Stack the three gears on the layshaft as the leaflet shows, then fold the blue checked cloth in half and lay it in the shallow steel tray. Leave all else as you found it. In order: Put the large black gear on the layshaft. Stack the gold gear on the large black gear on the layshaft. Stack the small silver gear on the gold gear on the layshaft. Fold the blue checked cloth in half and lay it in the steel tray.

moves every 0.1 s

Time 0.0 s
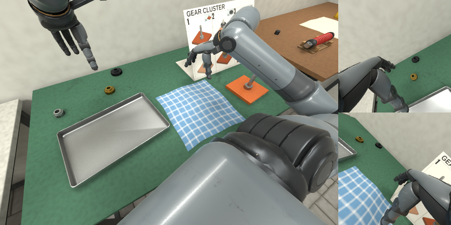C553 R534586372500600500435500576096t517487622i529606624m506607625r482607621e609573296 L444553343500600500565500424096t517513622i529394623m506393625r482393621e412505247

hold
R500497500 L500497500
R500492500e500492500 L500491500e500492500
R500484500e500483499 L500484500e500483500
R500477499e500478500 L500478499e500478500
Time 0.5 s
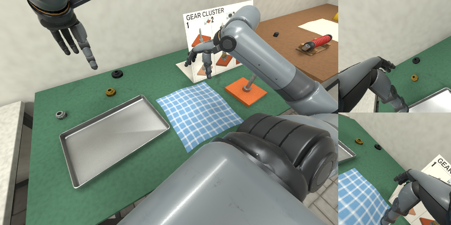C553 R534585372500600500435500576096t517487622i529606624m506607625r482607621e609574296 L444553343500600500565500424096t517513622i529394623m506393625r482393621e412506247

R500473499e500478502 L500473499e501477499
R500476500e500479502 L500475500e501479500
R500480500e500480500 L500480500e500481500
R500481500e500481500 L500482500e499481500
R500481500e500480500 L500481500e500480500
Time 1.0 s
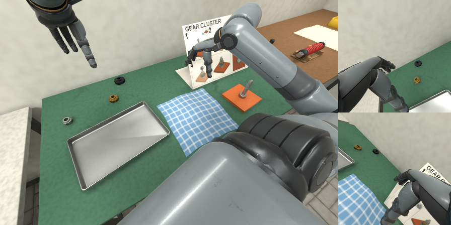C553 R534584372500600500435500576096t517487622i529606624m506607625r482607621e609573296 L444551343500600500565500424096t517513622i529394623m506393625r482393621e412505247

R500481500e500480500 L500480500e500480500
R500481499e500481500 L500481500e500480500
R500484500e500482498 L500485500e499481500
R500492500e500487497 L500492499e498488500
hold
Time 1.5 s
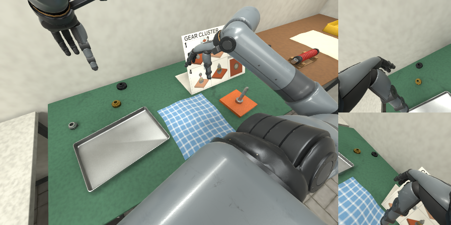C553 R535586372500600500435500576096t517487622i529606623m506607625r482607621e609573296 L444553343500600500565500424096t517513622i529394623m506393625r482393621e412505247

hold
hold
hold
R494499508t500501500i500499500m500499500r500499500 L494500492
R488499518500501500500t500506502i499494501m500493500r501493500 L487500482
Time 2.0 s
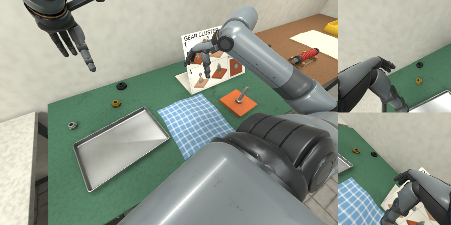C553 R533586375500600500435500576096t517488622i529605624m506606625r482606621e608572297 L442553340500600500565500424096t517513622i529394623m506393625r482393621e410505246

R479500528t500511502i499489501m500488500r501488500 L479501472
R472501535500501500500i499493501m500488500r501489500 L473502464
R466502538501502500500t500506500i499494500m500495500r500495500 L469503458
R462504537501502500500t500503500i500496500m500496500r500496500e481462538 L469502456
R462506531501502500500t500503500e480461532 L472501459
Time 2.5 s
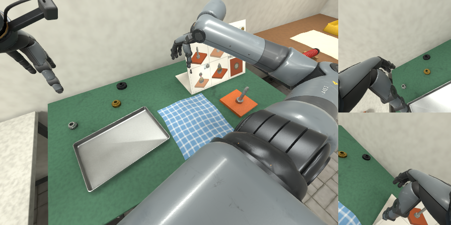C553 R516588394501600499437502578078t517499624i528593625m506594625r483594621e601557317 L427554320500600501565501424096t517513622i529394623m506393625r482393621e398505225

R463507524501502501500i500499500m500498500 L474501463
R464510520501502501500t500500499i500499500m500499500e475489527 L475502465
R463513517501502501500t500501500i500498500m500499500e472519526 L474503464e493509456
R458515514501502501500t500507501i500495501m500497500e467533525 L473501463e497507454
R451518509t500501500i500499500m500499500 L471501460
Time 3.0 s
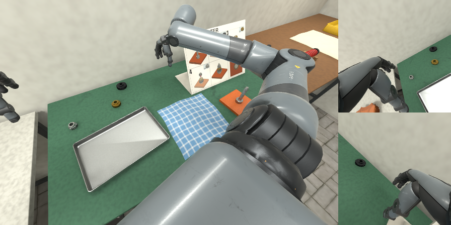C553 R495595403501600499441501580070t517504624i527590625m506591625r483592621e585556332 L412555300500600501565501424096t517513622i529394623m506393625r482393621e393509200

R448521504501501501500i500501500 L469502457
R446522501501501500500m500501500 L468502455
R446522499501502500500m500501500 L469502456
R447522499 L472502459
R448523500500501501500 L476502466
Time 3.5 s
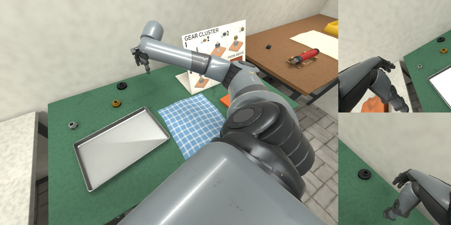C553 R467606405501600500443501582073t517502624i528591625m506592625r483592621e562571341 L396556277500600501565501424096t517513622i529394623m506393625r482393621e398518171

R448523500500501501500 L487505480
R449523500501502500500 L497508493
R454521500 L501507500
R460518500
R472512499501501501500
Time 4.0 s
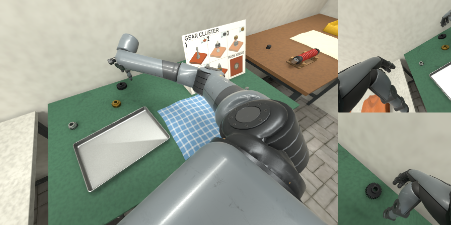C553 R444617405501600500445501584073t517502624i528591625m506592625r483592621e538576342 L394559273500600500565500424096t517513622i529394623m506393625r482393621e401520165

R483507498
R492503499
R497501500
hold
hold
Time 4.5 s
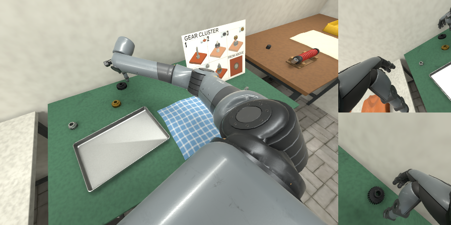C553 R440619405500600500446500584073t517502624i528591625m506592625r483592621e533577341 L394559273500600500565500424096t517513622i529394623m506393625r482393621e401520165

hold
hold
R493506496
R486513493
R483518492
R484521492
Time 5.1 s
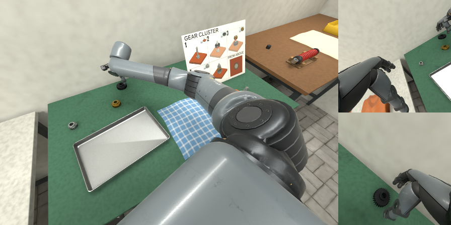C553 R435624403500600500446500584073t517502624i528591625m506592625r483592621e529579340 L394559273500600500565500424096t517513622i529394623m506393625r482393621e401520165

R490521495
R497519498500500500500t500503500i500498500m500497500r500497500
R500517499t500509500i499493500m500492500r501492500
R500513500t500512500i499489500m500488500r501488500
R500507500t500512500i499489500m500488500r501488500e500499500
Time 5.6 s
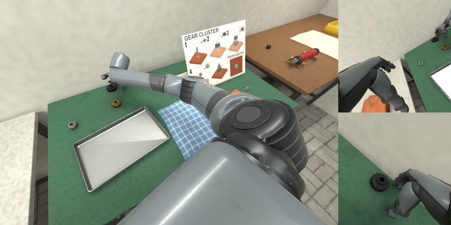C553 R433633401500600500446500584060t517509624i527585625m506585625r484585621e525582337 L394559273500600500565500424096t517513622i529394623m506393625r482393621e401520165

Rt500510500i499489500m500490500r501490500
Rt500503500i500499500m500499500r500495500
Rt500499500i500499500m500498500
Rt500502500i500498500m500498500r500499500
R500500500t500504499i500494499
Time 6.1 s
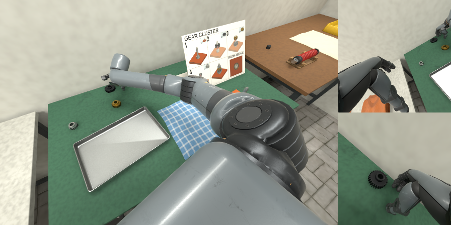C553 R433634401500600500446500584045t517516624i526577625m506576625r485576621e526582338 L394559273500600500565500424096t517513622i529394623m506393625r482393621e401520165

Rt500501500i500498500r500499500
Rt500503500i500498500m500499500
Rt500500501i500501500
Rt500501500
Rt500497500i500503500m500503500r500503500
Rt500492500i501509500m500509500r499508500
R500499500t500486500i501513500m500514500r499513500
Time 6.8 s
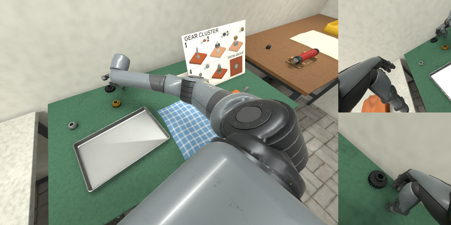C553 R433634401500600500446500584044t517516624i526577625m506577625r485578621e526582338 L394559273500600500565500424096t517513622i529394623m506393625r482393621e401520165

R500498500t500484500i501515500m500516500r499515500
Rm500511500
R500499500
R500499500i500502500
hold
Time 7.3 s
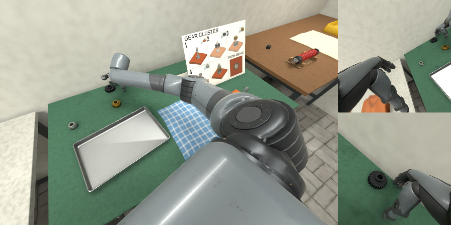C553 R433634401500600500446500584076t517501624i528592625m506593625r483593621e526582338 L394559273500600500565500424096t517513622i529394623m506393625r482393621e401520165

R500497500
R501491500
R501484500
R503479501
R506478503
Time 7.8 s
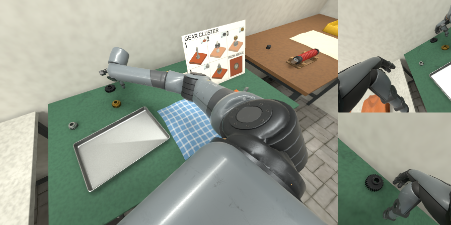C553 R434626402500600500446500584076t517500624i528593625m506593625r483593621e527580339 L394559273500600500565500424096t517513622i529394623m506393625r482393621e401520165

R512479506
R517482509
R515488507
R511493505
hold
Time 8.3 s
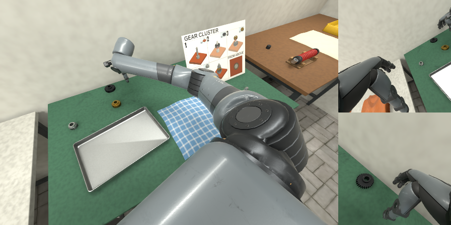C553 R440619405500600500446500584076t517500624i528593625m506593625r483593621e533577341 L394559273500600500565500424096t517513622i529394623m506393625r482393621e401520165

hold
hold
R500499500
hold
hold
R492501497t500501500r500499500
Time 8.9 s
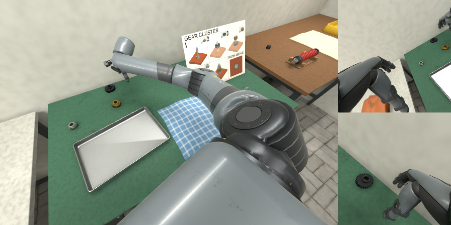C553 R440619405500600500446500584076t517500624i528593625m506593625r483593621e533577341 L394559273500600500565500424096t517513622i529394623m506393625r482393621e401520165

R484503494t500505500i500498500m500499500
R476504491t500501500i500501500m500500499
R471504489i500499500m500499500
R469504488
R469505489
